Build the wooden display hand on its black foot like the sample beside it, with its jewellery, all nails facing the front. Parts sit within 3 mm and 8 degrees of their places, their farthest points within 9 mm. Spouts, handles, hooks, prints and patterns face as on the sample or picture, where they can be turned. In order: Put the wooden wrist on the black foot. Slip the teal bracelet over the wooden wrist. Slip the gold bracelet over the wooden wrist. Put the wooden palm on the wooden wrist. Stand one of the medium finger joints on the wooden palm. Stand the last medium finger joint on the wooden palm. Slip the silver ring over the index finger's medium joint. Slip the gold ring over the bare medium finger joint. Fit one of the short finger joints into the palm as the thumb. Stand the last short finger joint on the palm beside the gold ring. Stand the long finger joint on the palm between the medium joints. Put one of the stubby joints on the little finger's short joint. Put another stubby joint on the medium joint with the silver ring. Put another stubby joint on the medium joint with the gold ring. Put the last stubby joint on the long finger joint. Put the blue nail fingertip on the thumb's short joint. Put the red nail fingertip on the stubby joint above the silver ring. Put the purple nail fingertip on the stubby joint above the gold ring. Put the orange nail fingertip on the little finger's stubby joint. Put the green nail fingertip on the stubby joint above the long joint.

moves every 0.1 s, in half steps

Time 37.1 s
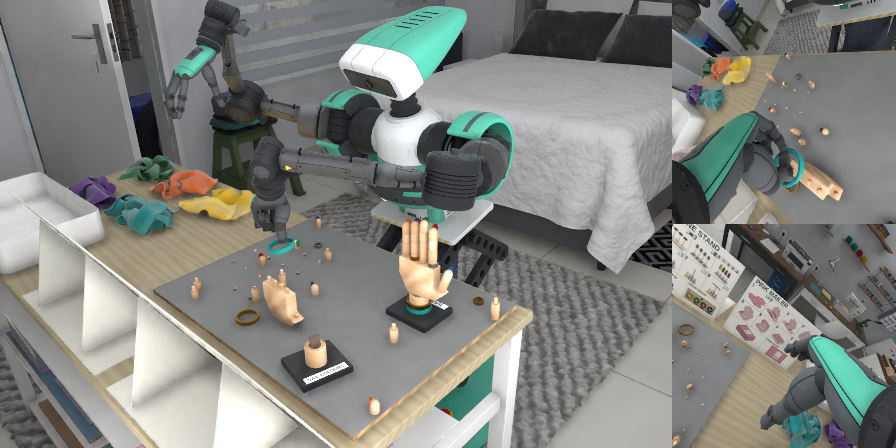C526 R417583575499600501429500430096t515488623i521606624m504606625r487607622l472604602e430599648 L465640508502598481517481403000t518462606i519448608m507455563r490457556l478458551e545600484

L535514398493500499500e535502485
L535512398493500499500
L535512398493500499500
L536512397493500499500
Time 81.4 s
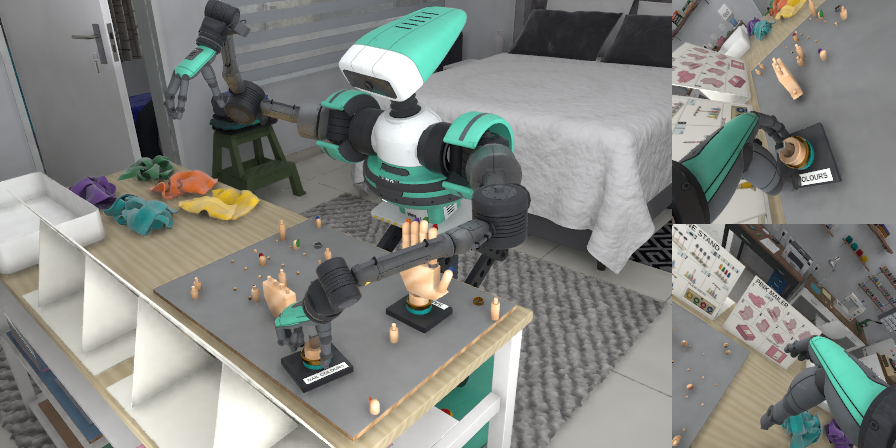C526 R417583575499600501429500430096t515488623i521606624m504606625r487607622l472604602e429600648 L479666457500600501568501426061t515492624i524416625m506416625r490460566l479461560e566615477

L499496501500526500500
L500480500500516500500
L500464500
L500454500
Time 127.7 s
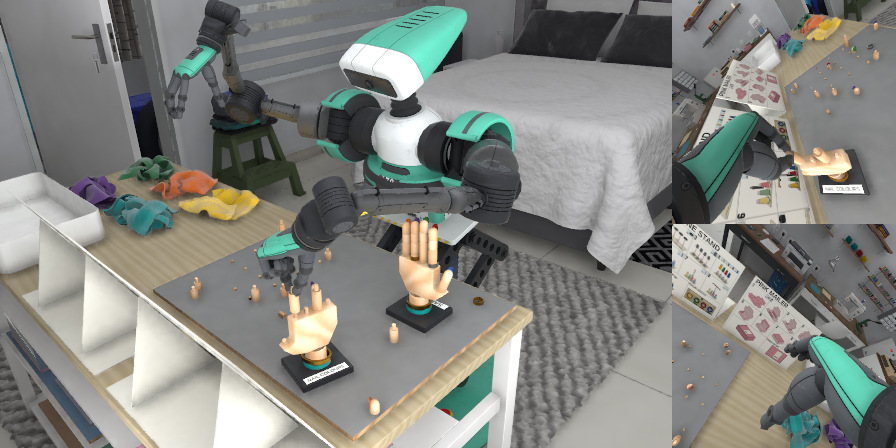C526 R417583576499600501429500430096t515488623i521606624m504606625r487607622l472604602e430599649 L475629454493600506576509436000t515462624i516444625m507455563r490458556l478458551e560604479

L500510497
L500510500
L501512501
L500502500
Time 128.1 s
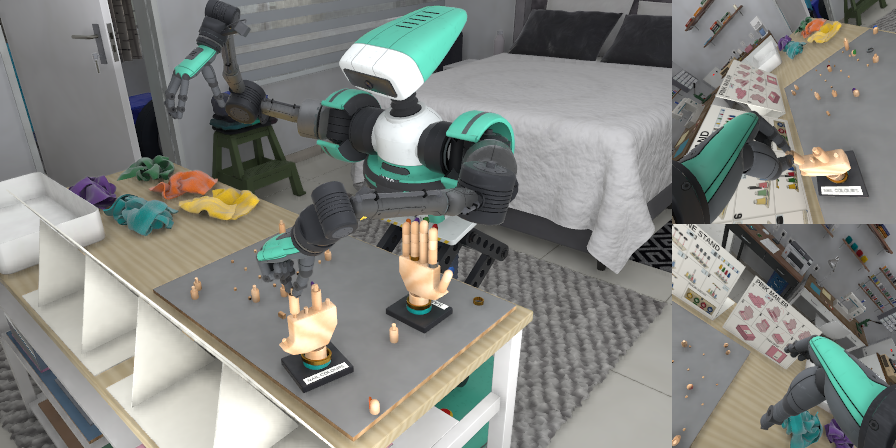C526 R417583576499600501429500430096t515488623i521606624m504606625r487607622l472604602e430599649 L475630453494599509576511436000t515462624i516444625m507455563r490458556l478458551e559604479

hold
hold
hold
hold
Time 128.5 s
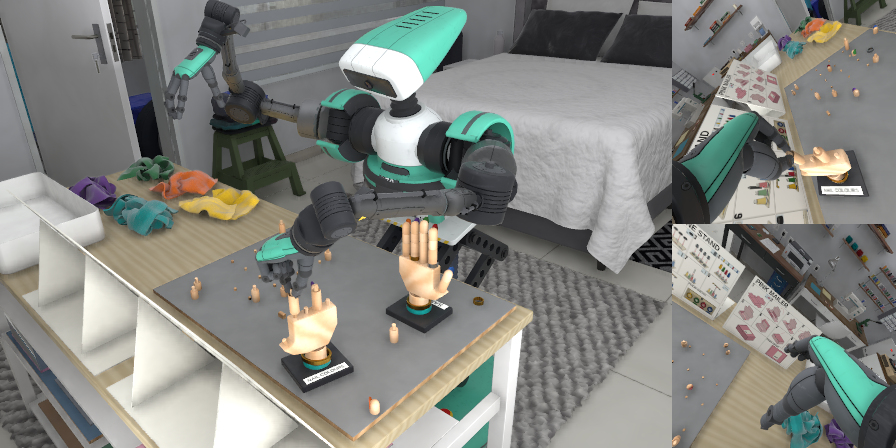C526 R417583575499600501429500430096t515488623i521606624m504606625r487607622l472604602e430599649 L475630453494599509576510436000t515462624i516444625m507455563r490458556l478458551e558604479

hold
hold
L500504500
L501506499
L503506500t502492498r500499500
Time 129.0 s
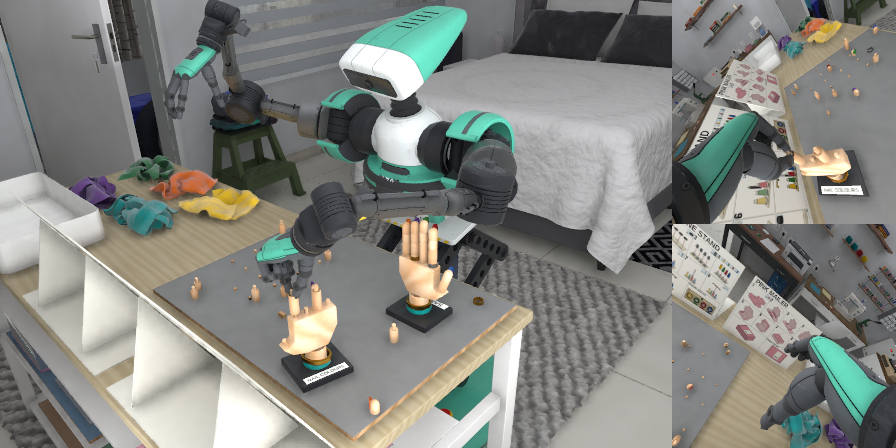C526 R417583576499600501429500430096t515488623i521606624m504606625r487607622l472604602e430599649 L475630453494599509576510436000t515462624i516444625m507455563r490458556l478458551e558604479

L503506503
L501506504
L500508503
L500508500
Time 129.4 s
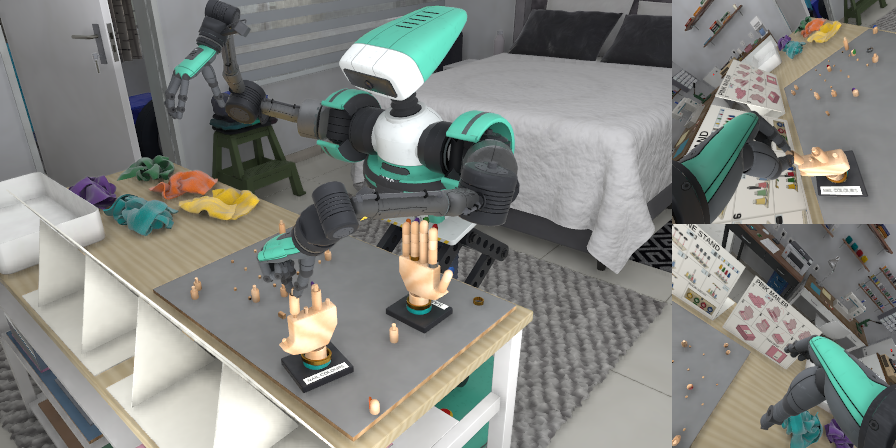C526 R417583576499600501429500430096t515488623i521606624m504606625r487607622l472604602e430599649 L475630454494599509576510436000t515462624i516444625m507455563r490457556l478458551e559605479

hold
hold
L499502499
L500496500
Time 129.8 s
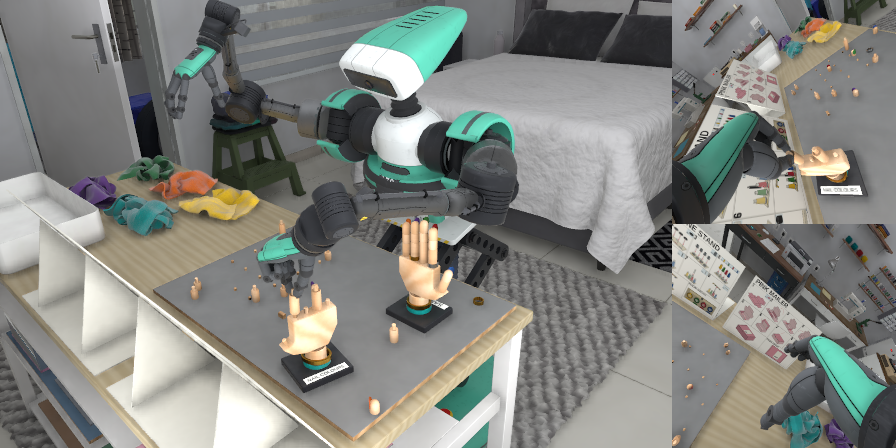C526 R417583576499600501429500430096t515488623i521606624m504606625r487607622l472604602e430599649 L475630453494599509577510436000t516462624i516444625m507455563r490457556l478458551e559605479

hold
hold
hold
hold
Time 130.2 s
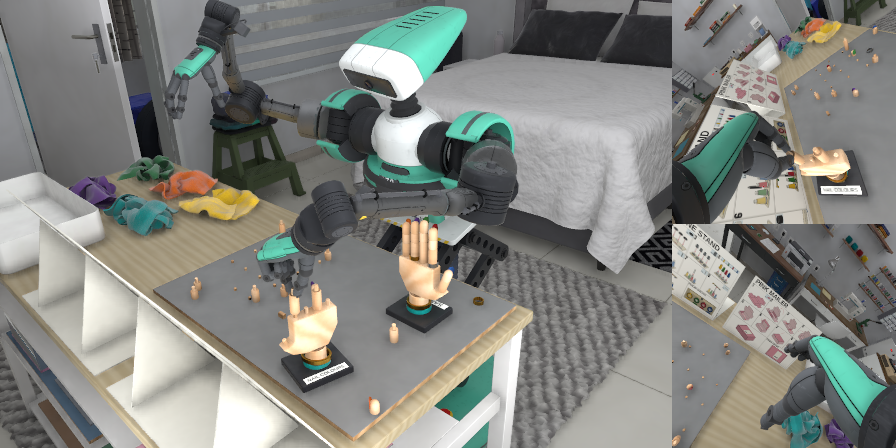C526 R417583575499600501429500430096t515488623i521606624m504606625r487607622l472604602e430599649 L475630453494599509576510436000t516462624i516444625m507455563r490457556l478458551e559604479

L500500500500500497500
L500500500500500492500
L499502501
L500506503
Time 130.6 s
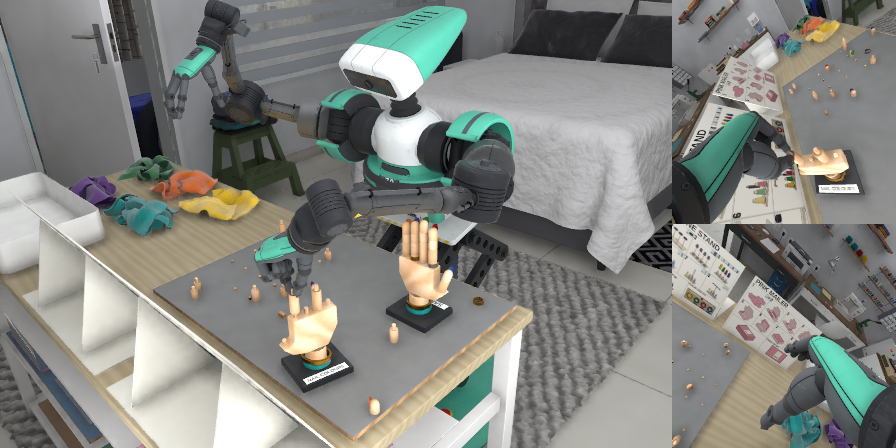C526 R416583575499600501429500430096t515488623i521606624m504606625r487607622l472604602e430599649 L475630453498600509577507436000t516462624i516444625m507455563r490457556l478458551e556604480

L501510501
L503512500
L501516499
L500502500
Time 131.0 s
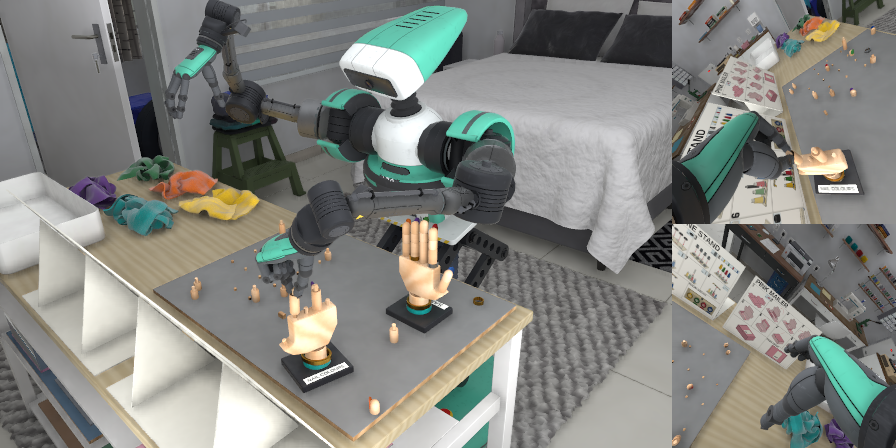C526 R417583576499600501429500430096t515488623i521606624m504606625r487607622l472604602e430599649 L475630453497600509577508436000t516462624i516444625m507455563r490457556l478458551e557604479

hold
hold
hold
hold
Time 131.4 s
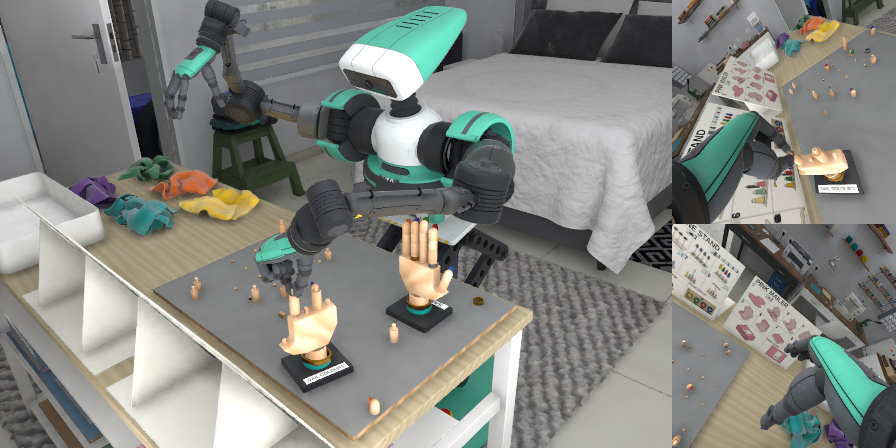C526 R417583575499600501429500430096t515488623i521606624m504606625r487607622l472604602e430599649 L475630453498600509577507436000t516462624i516444625m507455563r490457556l478458551e557604479

hold
L496504499503500497500t501490496i501510496
L494506497504500493500t501488496i501512495
L496510499i502512495
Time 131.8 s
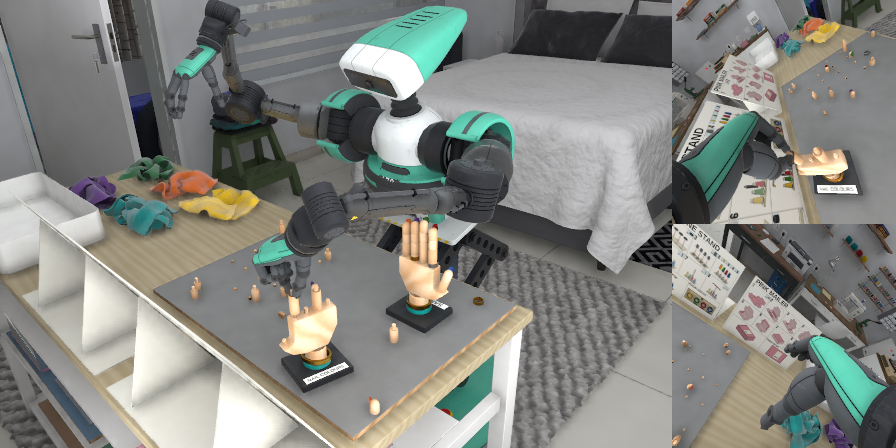C526 R417583576499600501429500430096t515488623i521606624m504606625r487607622l472604602e430599649 L474630453501599511577506437000t516462624i516444625m507455563r490457556l478458551e553604480

L499514501t501488496
L501518501
L500524500
L499528499
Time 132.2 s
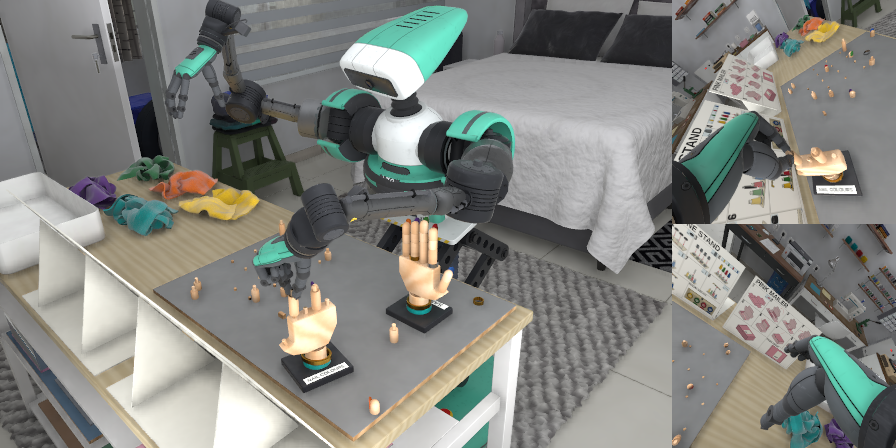C526 R417583576499600501429500430096t515488623i521606624m504606625r487607622l472604602e430599649 L474631454500599511577507437000t516462624i516444625m507455563r490457556l478458551e553604480

L499530499
hold
hold
L501514496
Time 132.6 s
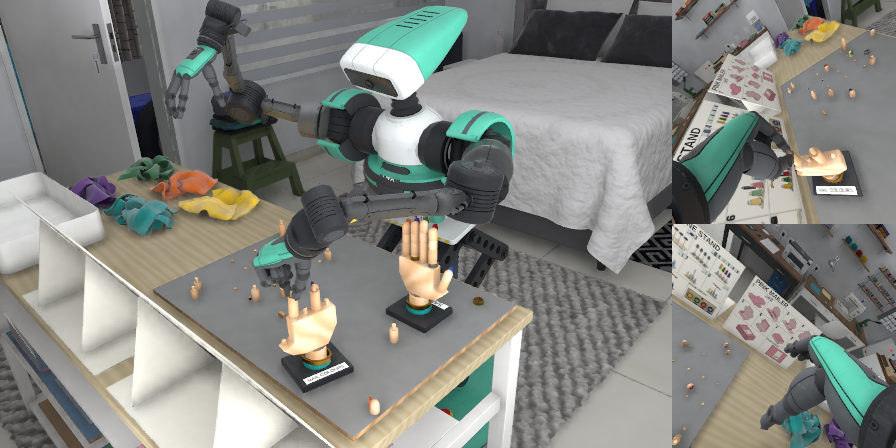C526 R417583576499600501429500430096t515488623i521606624m504606625r487607622l472604602e430599649 L474632454500599511577507437000t516461624i516444625m507455563r490457556l478458551e553605480

L501506496
L500504497
hold
hold
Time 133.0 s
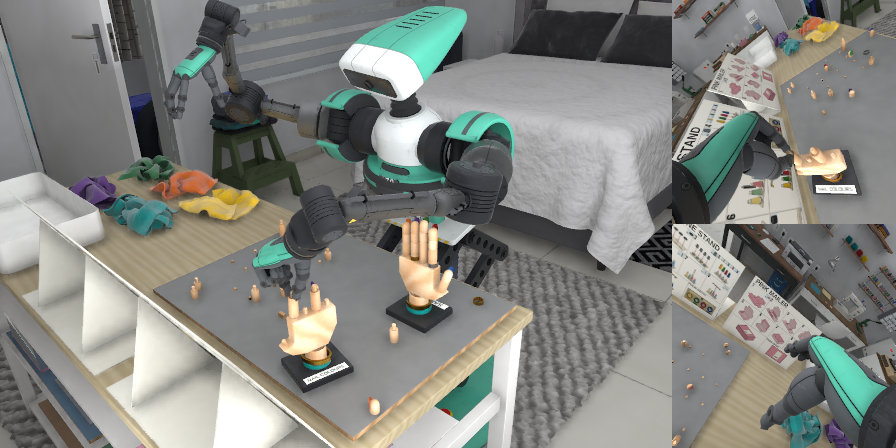C526 R417583576499600501429500430096t515488623i521606624m504606625r487607622l472604602e430600648 L474632453501599511577506436000t516461624i516444625m507455563r490457556l478458551e553604480

hold
L494506494507500493500t501486495i503514495
L492506491511500486500t501484494i503516494
L492512497t501483493i502517493
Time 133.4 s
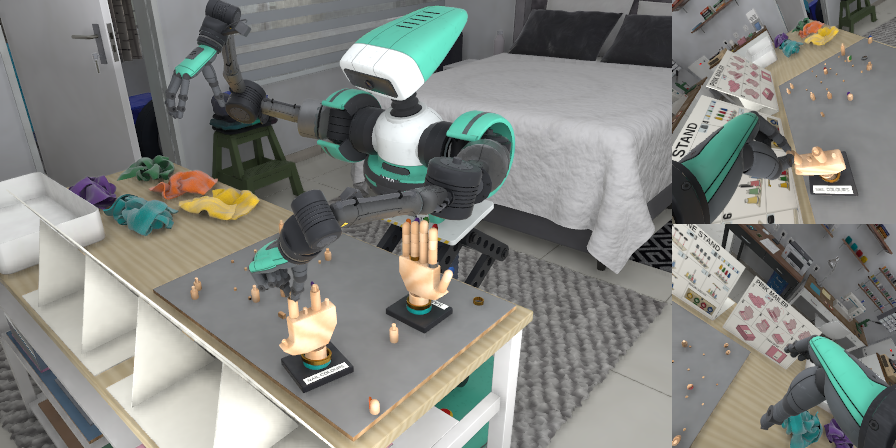C526 R417583576499600501429500430096t515488623i521606624m504606625r487607622l472604602e430599649 L474632453507598516577505437000t516461624i518444625m507455563r490457556l478458551e545603484

L497516500
L503522500
L504528499501500499500
L503532497
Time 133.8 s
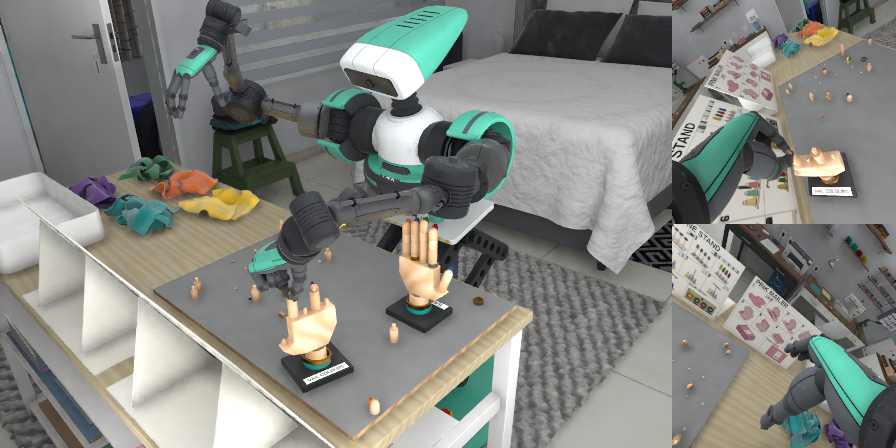C526 R417583576499600501429500430096t515488623i521606624m504606625r487607622l472604602e430599649 L474632453506598516577506437000t515460623i516444625m507455563r490457556l478458551e543604485

L500536497
hold
hold
L500518494
